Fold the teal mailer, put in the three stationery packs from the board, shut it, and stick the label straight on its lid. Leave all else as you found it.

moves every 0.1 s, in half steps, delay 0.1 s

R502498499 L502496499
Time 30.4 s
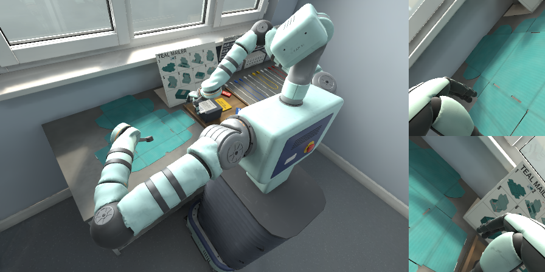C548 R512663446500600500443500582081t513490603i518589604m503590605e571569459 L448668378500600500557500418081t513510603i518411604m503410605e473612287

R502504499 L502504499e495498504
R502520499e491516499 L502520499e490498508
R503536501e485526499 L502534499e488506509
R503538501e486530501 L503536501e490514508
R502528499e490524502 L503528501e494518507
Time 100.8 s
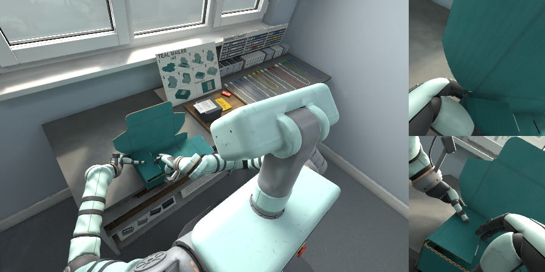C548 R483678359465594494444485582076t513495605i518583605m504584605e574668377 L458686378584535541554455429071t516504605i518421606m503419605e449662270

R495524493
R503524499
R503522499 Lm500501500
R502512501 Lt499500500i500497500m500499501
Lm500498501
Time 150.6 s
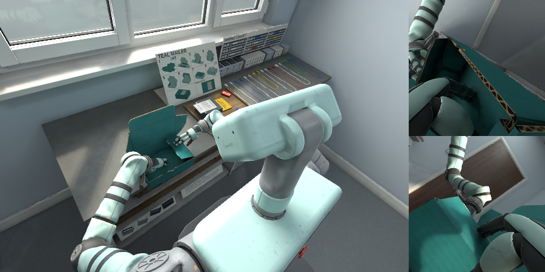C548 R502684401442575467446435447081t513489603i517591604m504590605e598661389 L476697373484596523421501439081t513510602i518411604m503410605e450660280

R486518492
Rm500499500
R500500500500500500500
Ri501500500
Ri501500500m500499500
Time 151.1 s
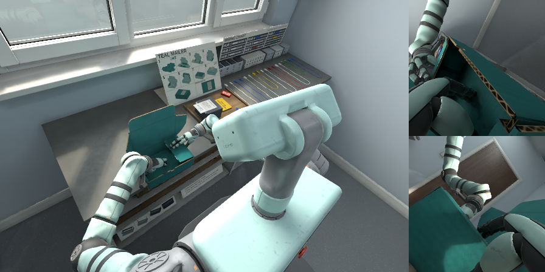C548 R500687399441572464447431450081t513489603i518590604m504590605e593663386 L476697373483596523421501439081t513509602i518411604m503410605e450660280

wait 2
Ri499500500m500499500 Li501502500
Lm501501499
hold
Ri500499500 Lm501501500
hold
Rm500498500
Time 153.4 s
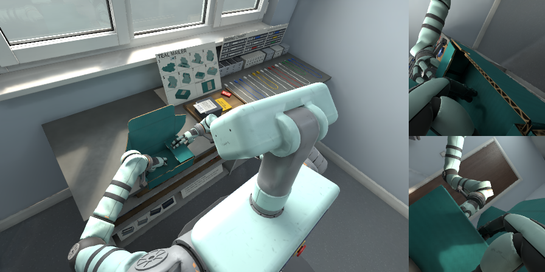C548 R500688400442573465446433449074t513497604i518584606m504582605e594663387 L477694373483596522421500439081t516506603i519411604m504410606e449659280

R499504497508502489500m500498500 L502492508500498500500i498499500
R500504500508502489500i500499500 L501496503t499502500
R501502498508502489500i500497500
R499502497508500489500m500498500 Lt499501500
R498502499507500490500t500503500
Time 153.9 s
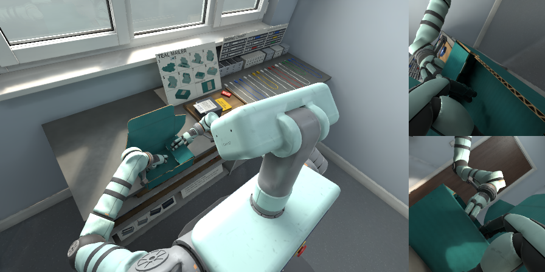C548 R500689400449581471439442446066t513503605i518583606m504581605e596661389 L477692374483596522421500438081t513510603i518411604m504411605e448658282

R500504500507502490500t500504500
R503504499508502489500i499497500m500498500
R503504499508502489500i499496500m500497500
R501504498511502492500t500502499
R501502498514502496500i500496500m500497500
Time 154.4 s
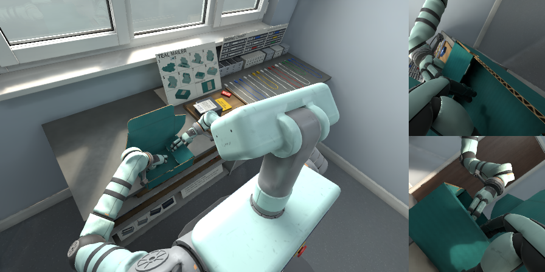C548 R500690400458588479433454442060t513507605i518581606m504579605e596659391 L477692374483596522421500438081t512510603i517411604m504411605e449658282

R503502499519502499500t500503499i500495500m500496500
R505504498524502502500t500504500i500494500m500495500
R506502497520502504500t500504500i500493500m500495500
Rt500504500i500494500m500495500
R501498498504500500500t500504500i500494500m500495500
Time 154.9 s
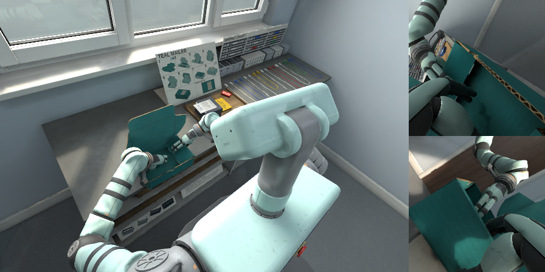C548 R501692401457590495432464436051t513512605i518576605m504574605e600659390 L477692374483596522421500438081t512510603i517411604m504411605e449658282

Rt500505499
R501498498500500500500i500495500
Rt500506499i500495500m500497500
hold
R502496496506500501500t500506500i500495500m500497500
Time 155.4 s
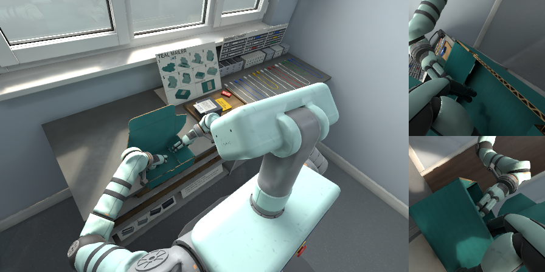C548 R501692401457590496432465436047t513513604i518573605m504571605e600659390 L477692374483596522421500438081t512510603i517411604m504411605e449658282

R503498495514502503500m500497500 L502496496
R505498496520502506500
R505498496524504506500t500507499i500495500m500497500
R505500496526504507500t500508499i500494500m500497500
R504500497526504507500t500509499i500493500m500496500
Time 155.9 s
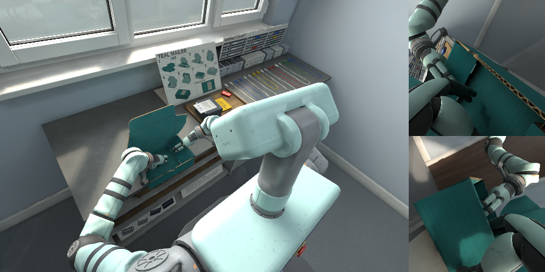C548 R502692401454588510431472433043t513515604i518571605m504569605e604661388 L477692374483596522421500438081t512510603i517411604m504411605e448658282

R504502497524506506500t500509499i500493500m500495500
R504502497524506506500t500510498i500492499m500495499
R504500497521506502500t500511498i500491499m500495499 L501502498
R504500500517508498500t500512498i499490499m500495499 L502512496
R502498501512508495500t501511497i499491499m500495499 L502520496
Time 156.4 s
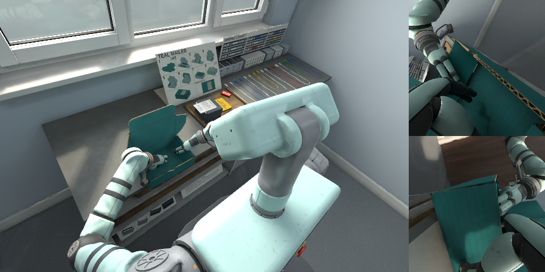C548 R502693401451581532429484431031t513521604i518566605m504563605e608664384 L477692374483596522421500439081t512510603i517411604m504411605e449658282

R501498498507506495500t501511497i499491499m500494499 L499520497
R501498498505504496500t502511497i500491499m500494499 L499520497
Rt502512497i500491498m500494499 L501520498
Rt501514496i500490498m500494499 L501516498
Rt501516495i500489498 Li501501500
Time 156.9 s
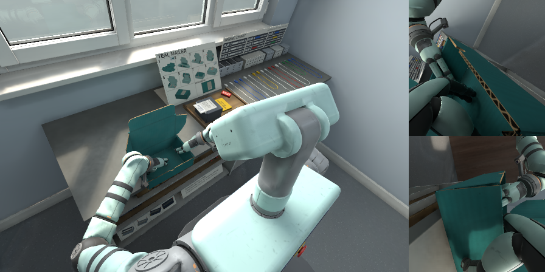C548 R503693402456580539425491434020t514526603i518560605m504557604e608664383 L477697374484596523421501439081t512511603i517410604m503411605e450660280

Rt501518494m500494499 L498514499m501499501
Rt501520493i499488497m500493498 Lt502499501i503501501
R500496500t501521492i499487496 Lt503499501
Rt501522492i499486496m500492498
Li503502501
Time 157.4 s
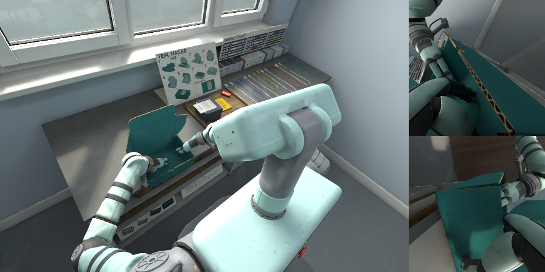C548 R503693402455580539425491434019t513526604i518559605m503557605e608664383 L477697374484596523421502438081t511511603i517410604m503411605e450660280

R498494499501502498500 Lt503499501m501498501
R498492499 Lt504498501
R499490497504502497500
R499490497504504497500
R496488498t502525490i500485496m500492497 Li503502501
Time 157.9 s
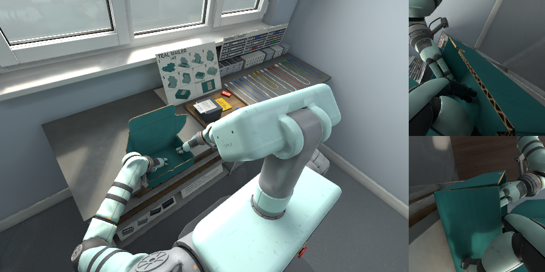C548 R503693402457581541425493435018t514526604i517558605m503556605e608664383 L477697374484596524421502439081t512511603i518411604m503411605e450660280

R497488496501502498500t502527487i500484494m500491496 Lt504498501
R499488497i499485495
Rt501528487m501493497 Lm501497500
Ri499488496
hold
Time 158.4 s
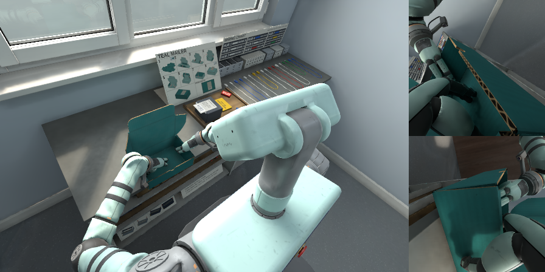C548 R503692402459581543423495436014t514527604i518554604m503553604e607664383 L477697374484596524421503439081t513511603i518411604m504411605e450660280

Ri500491497 Lt503497501m500496500
hold
R497492494t500516494i500495498m500498499
R497496494t500503499i500499500m500499500
R498500495t500499500i500501500m500501500 Li502502501
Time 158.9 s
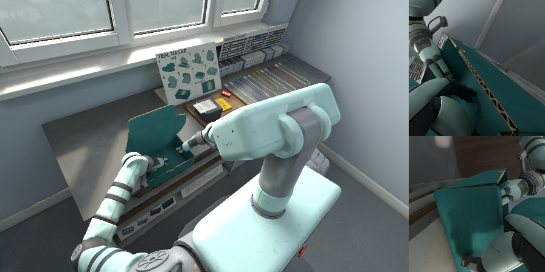C548 R503692402459581543423495436012t515528604i518552604m504552604e607664383 L477697374484596524421502439081t513511603i518411604m503410605e450660280

R498502495t500499500i500502500m500502500
R499504497i500502500m500503500 Lt504496502
Rm500501500 Lm501500500
Rt500502499i500499500 Lm501501500
Rt500503499i500497500
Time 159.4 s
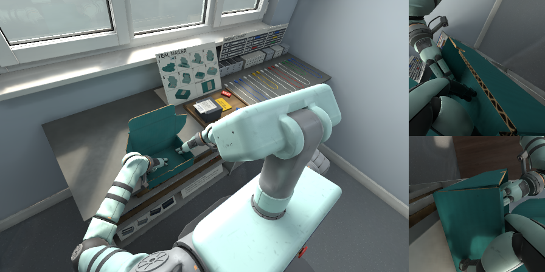C548 R503693401459581543423495436018t514524604i518554604m504554604e607665383 L477697374484596523421502438081t512511603i518410604m503408605e450660280

Rt501503499 Lm501502500
Rt499500500i500501501m499499501
Ri500499501m499498501 Lm501503500
R498496499t499499500i500504501 Li502503501
Rm500496501 Lt505496501
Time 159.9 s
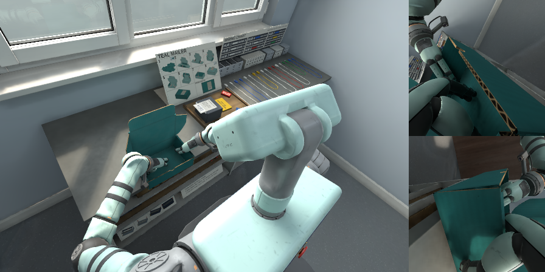C548 R503693401459581542423495436017t513523604i518554605m503553604e607665383 L477697374484596523421501438081t512511603i518410604m504409605e450660280

R500496500m500498500
Rt501510498i499493499m500498499 Lm500502500
Rt502521494i499486496m500495497 Lt505495502m499502501
R500496500t503530488i499480493m501491495
Ri499483493 Li502504501m499502501
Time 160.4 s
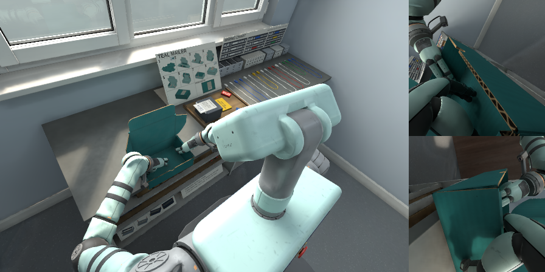C548 R503693401459581543423495436014t513525604i518552605m503551605e607664383 L477697374484596523421501439081t512511603i518410604m504410605e450660281

Rm501491496
hold
Rt503525489i500490496
Li503504501
Rt503525488
Rm499496499 Lt505494502i503505502m500500501
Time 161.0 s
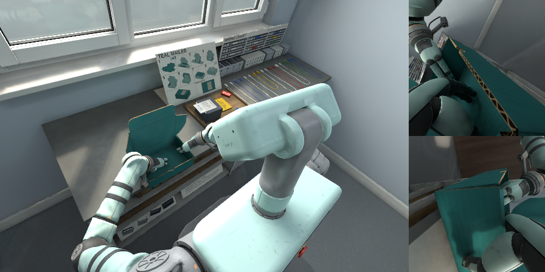C548 R503693402459581543423495436004t513529603i518545603m504546603e607664383 L477697374484596523421502439081t513511603i518411604m503411605e450660280

Li502508503
Li502509503
R496496495t502521491i499493497m500497498 Li502510502
R497496496t501516494i499496498m501498499 L499516497496500503500i502510502m500499500
R499498497t501513496i499498500m501500500 Li502511503
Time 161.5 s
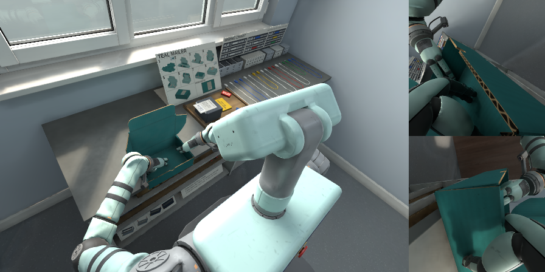C548 R503693402459581543423495436004t513529603i518546603m503546603e607664383 L477697374484596523421502439081t513511603i518411604m503412606e450660280

R501498498t500510497i500499500 Lt505493502i502512503
R500500500t501509497i500499500 Li502513503
R498506499t501507497 Li502514503m500498499
R499512497t501506498i500499499 Lt505493502i502515503
R498514499m499499500
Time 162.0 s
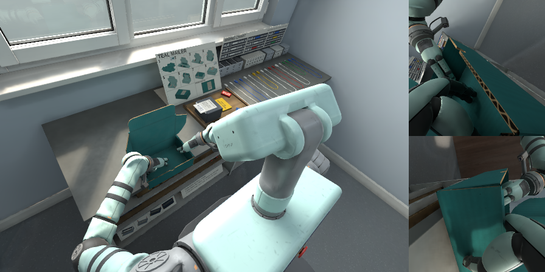C548 R504693402459581543423495436006t512530603i517548604m504548604e608664383 L477697374485596523421502439081t513512603i517411604m503411606e450660281

R498516499t502505499 Lt505492502
R498518499
R498520499m501500500 Lt505491502m500501500
R500522500
R499522502 Li503515503
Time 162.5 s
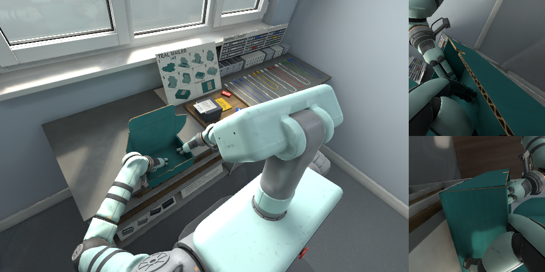C548 R503695402459581542423494436007t511528603i517547604m503548604e607664383 L478697374485596523421502439081t512512603i517412604m503410605e451660281

Rt502506499 Lt506490502
Rm499500500 Lt506490502
R499520502 Lt506492502
Lt505494501i503514503
Lt505496500
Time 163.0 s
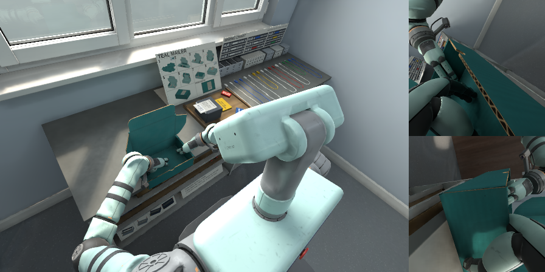C548 R504695402460582541423494437007t511528604i517547604m504548604e607664383 L478697374484596523421501439081t513508603i517413604m503411605e450660281

Lt505498500
Li504513503
Lt506498500
Lt507498500
Lt506497500
hold
Lt505497501
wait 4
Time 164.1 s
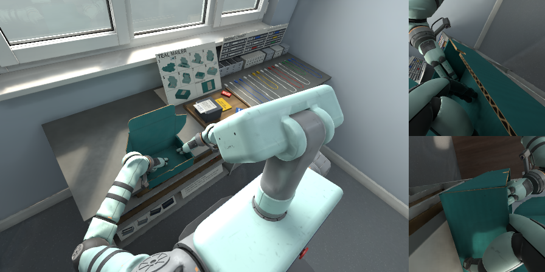C548 R504695402460582541423494437007t511528604i517547604m503548604e607664383 L478697374484596523421502439081t513509603i518414605m503411605e451660281

Lt504496501
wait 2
R499510502t503508498i500498500 L496508498
R498502504t504514495i500494498m500498499 L496500500
R488500514t504517493i500492497m501496498 L488500510i502512502
R481500524504498505500t503518493i499490496m501494498e478502502 L482500517498498504500t501499500
R477502526504496502500t502516494 L477502522t497503500
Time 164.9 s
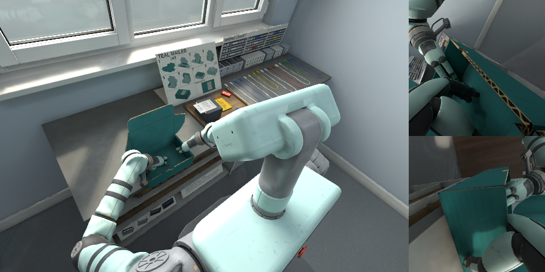C548 R502695404460582542423495436005t512531603i518547604m504548604e606664384 L476696376484596522421502439080t517506604i521417606m503411605e450660282

R479502527504496502500 L477504522499498502500t496504500i499509502
R478502529 L477504522499496502500i499509502
R479502527502498501500 L479506523
R489502517 L485514515i499507501
R497502505 L494522503i498506501
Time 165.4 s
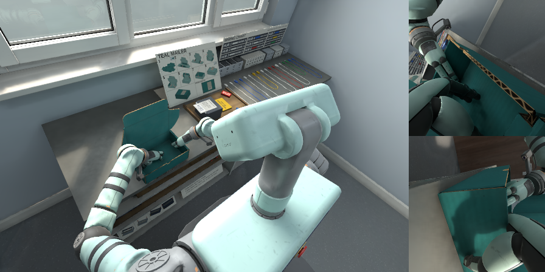C548 R496695410459581541425495434005t512531603i517547604m504548605e599662387 L471696381484596522422502437081t513510603i520419607m503411605e450657287

L496522498i498505501
L496522500i498505500
Li499504500
Lt500501500
Rt501512496i500492497m500495498 Li499504501
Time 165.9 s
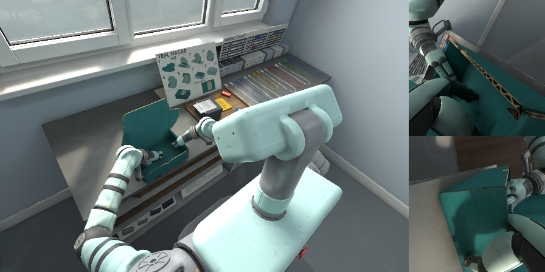C548 R496695411459581541425495434005t512530603i517547604m504548605e598662388 L471697382486596524422504437081t513510603i518418606m503411605e451657287

R499498502t500504499i500497499m500498499
R499494502t500499500i500501500m500501500 Lt499500500i501506501
Rt500499500i500501500
Rt500498500i500502500m500502500
Rt500498500i500502500m500502500 Li502508502
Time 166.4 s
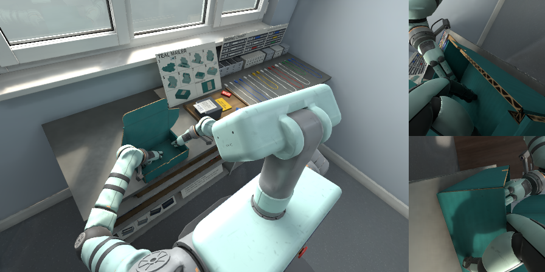C548 R496694411458581541425495434008t512528604i517549604m504550605e599662388 L471697382485596523422503437081t513511603i515416605m503411605e451657287

Rt500494500i500506500m500507500 Li502509502
Rt501489500i500514500m500512500 Li503509502
R501496498t501484501i500518501m500516500
R511472488t501481501i500520501m500517500
R518448480497498501500t500480500i500519500m499519500 Li504509502
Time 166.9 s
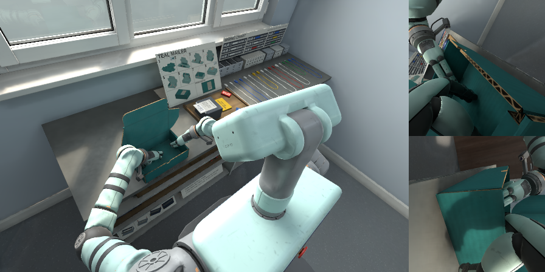C548 R496693410458581542425495434036t512516604i517565605m504564605e599662388 L471697382485596523423503437081t513511603i516416605m503411605e451658287

R519446485486488506500t500483501i501518500m499519500 Lt500499500
R516452495472480510500t500482498i501515499m499518500 Li504510502
R515454501467476512500e502480517
R515456506464474512500i500504499 Li504510502
R523460528461478513500 Li504510502
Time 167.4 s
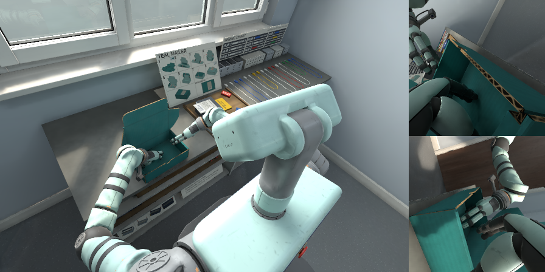C548 R501679407448583517437476426081t513491604i518588605m503589606e604656392 L471697382485596523423503437081t513511603i516416606m503411605e451658287

R532464554460484515500t500499500
R538466565459486517500 Li505510502
R536466565460486515500
R530464559461488513500e451480519
R520464552461494509500e442486514 Lt500498501
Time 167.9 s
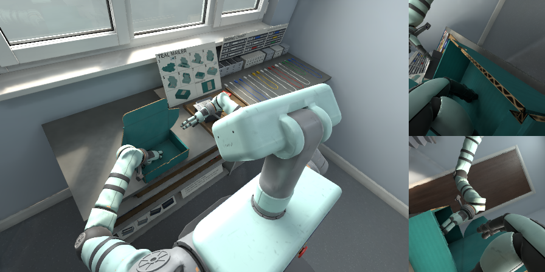C548 R510669421436574478454441434081t513489603i518589604m503590605e599650397 L471697382485596524423503436081t513511603i517416606m503411605e451658287

R498462538462504500500e443490508 Lt500497500
R475456525459514492500e453496502
R464454517458518489500e460500499 Lt499497500
R462454516461520488500e464504495 Lt499496501
R464454517461520488500e467504494 Lt500494502
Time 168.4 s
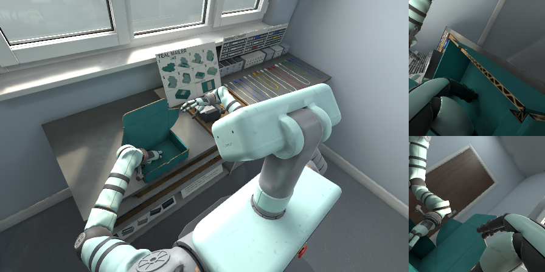C548 R506658429435563458448422465081t513489603i518589604m503590605e586648399 L470697382485596523423503436081t513511602i517416606m503411605e451658287

R464454517461520488500e469504495 Lt500494502
R464456517463520489500 Lt500493502
R467460514466518491500 Lt500494501
R481474510480512496500 Li505510502
R494490503 Lt500496500
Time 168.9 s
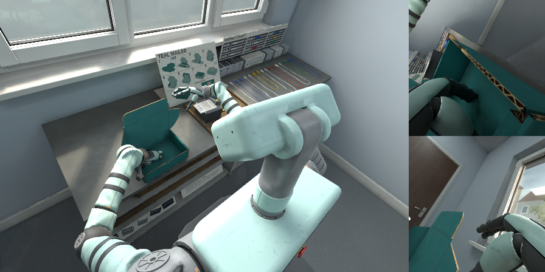C548 R497646433433554449437423501081t513489603i518589604m503590605e580649398 L470697382484596523423503436081t512509603i517416606m503411605e451658287

Lt501497500
R500500500500500500500 Lt501497500
hold
Lt502497501
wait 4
Lt503497501
hold
hold
hold
Li504510502
hold
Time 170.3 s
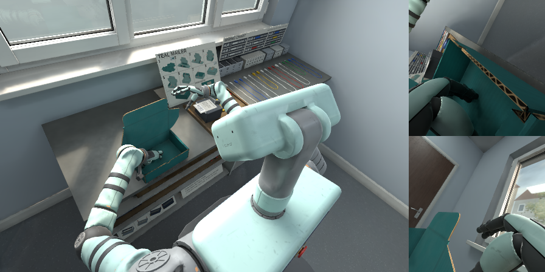C548 R497646434432553449437423503081t513489603i518589604m503590605e580649398 L470697382484596523423503436081t512508603i518416606m503411605e451657287

Lt503498500
Lt504498500
R499498497
R482498483 Lt504497501
R458500464499500497500
R444500452
R443498449
R443500449 Li504509501
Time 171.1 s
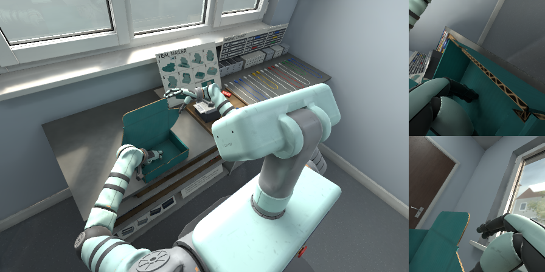C548 R488646426433554449436423503081t513489603i518589604m503590605e577651396 L470697382484596523423503436081t512508603i518416606m503411605e451657287

R445500450 Lt504497500
R463496464510500507500 Lt505497500
R490490481524502519500 Li504510502
R505488491531504528500 Li503512503
R508490493534502530500
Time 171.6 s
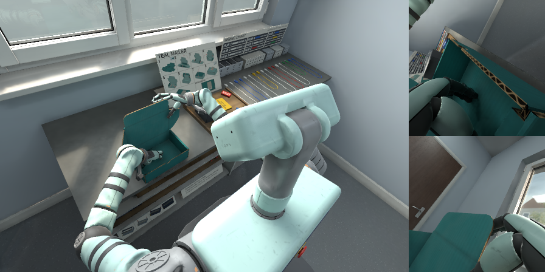C548 R479645417427553456443418495081t513489603i518589604m503590605e572656390 L470697382484596523423502436081t513508603i518415605m503411605e451657287

R510494490532500529500 Li504511502
R510498485532500529500
R512502486534498530500t495502501
R512506486534496530500t493503501 Li504510502
R510512485534496530500t490504501
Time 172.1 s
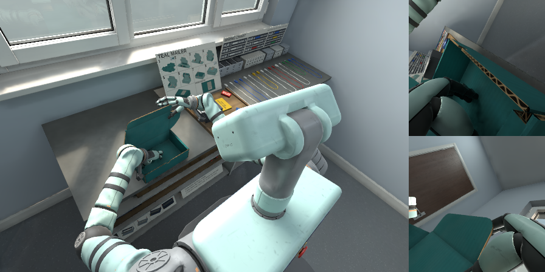C548 R482644414414542471467411468081t521487603i517590604m503590605e572661385 L470697382484596523423502436081t514507603i518416606m503411605e451657287

R509520487534496530500
R508530489536494531500t487503500i502499500
R507540488534492530500t486501500
R505548491527494521500t485499499
R503554495516496513500t486497498
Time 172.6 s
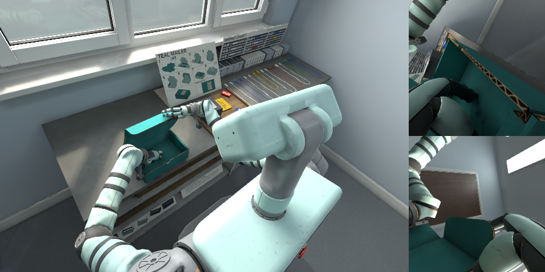C548 R484650410406527478491420441081t515495605i517587605m503590605e570664380 L470697382484596523423502436081t513507603i518416606m503411605e451657288

R500556500504498502500t489494497
R494556506492500494500t492492496i502503499
R494540506490500493500t495491496
R496518503t497491497
Rt499492497
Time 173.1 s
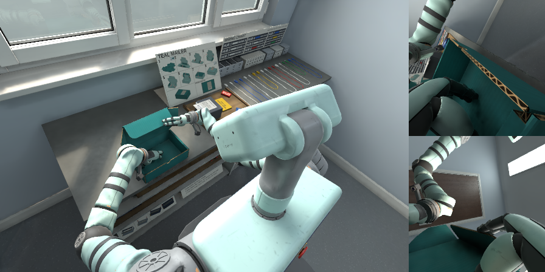C548 R484662410406527477491419442081t506493603i518590604m503591605e569665379 L470697382484596523423502436081t513507603i518416606m503411605e451657288

R497502501501500498500t500492497m501499500 Li503510502
Rt500494498m501498500
Rt501496498i501499500
Rt501497499 Lt503498501
Rt502499500i500498501
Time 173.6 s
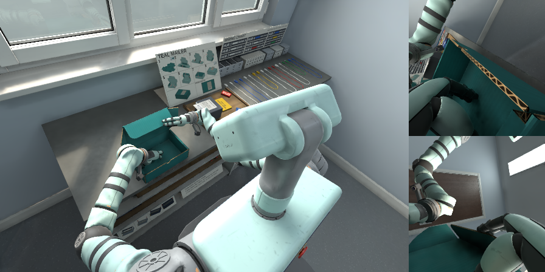C548 R484662410406527477491419442081t509486601i519590604m503591605e569665379 L470697382484596523423502436081t513507603i517416606m503411605e451657288

R501490498505498503500m501498500
R502470496512498507500t502502501 Lt503498500i504509501
R502458496511498506500t502503501
R501456498t502503501m500501500
R496456503493500496500t501503501i499498500m499501500 Li504510502
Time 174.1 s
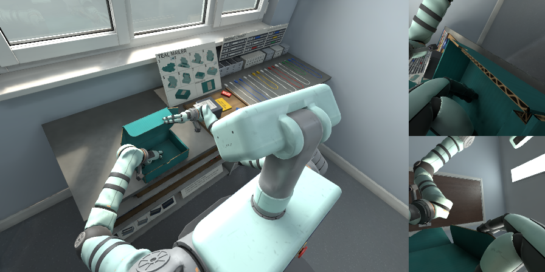C548 R485656410406525478495423437081t512487602i518590604m504589605e569665379 L470697382484596523423502436081t513508603i517416605m503411605e451657287

R493454505483502489500
R491460509478504481500
R492468511473506479500
R522478530475504482500i500501500
R566486554481502485500
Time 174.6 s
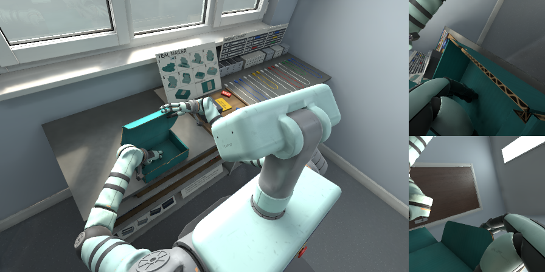C548 R484646412409534475481414452081t512490603i518588604m503589605e570664382 L470697382484596523423502436081t513507603i518416605m503411605e451657287

R588492570486502488500
R589494575490502493500
R562496554
R524498522
hold
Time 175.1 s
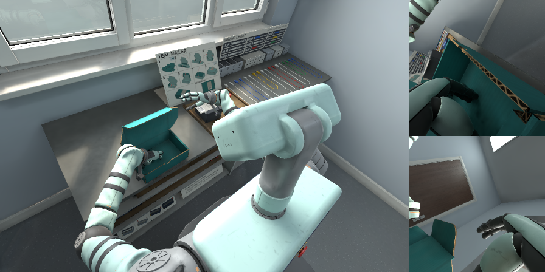C548 R503644429412538473474412461081t512490603i518589604m503589605e582659390 L470697382484596523423502436081t513508603i518416605m503411605e451657287

hold
hold
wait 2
R496500498
hold
hold
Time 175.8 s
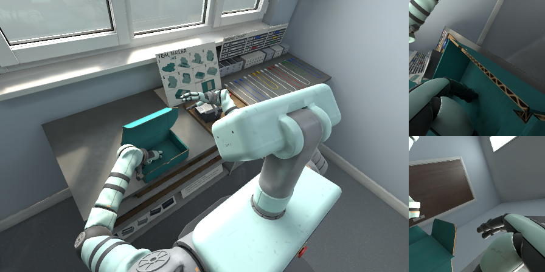C548 R503644429412538473474412461081t512490603i518589604m503589605e582658391 L470697382484596523423502436081t513507603i518416605m503411605e451657287

hold
hold
hold
Lt502498500
hold
hold
Lt503498500
Li503510502
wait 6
R500510500482506491500
R498520499463514480500
R498524499457516479500
R500524500459516480500
